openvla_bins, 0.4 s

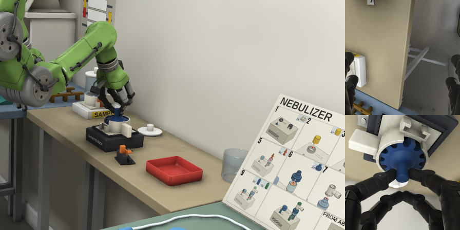R -156 -26 1726, 16 75 65, -86 -21 46, 11, tips 18 -13 146, 18 14 146, -18 5 146, -18 -5 146. L -399 -65 1759, 27 83 48, -72 51 -47, 126, tips 18 74 147, 18 -74 147, -18 -74 147, -18 74 147. Base. Camera 579, 9 -96 -28

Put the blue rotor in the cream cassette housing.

126 134 131 130 106 122 0 128 128 128 128 128 128 128 128 128 128 128 128 128 128 128 128 128 128 255 128 128 128 128 128 128 128 128 128 128 128 128 128 128 128
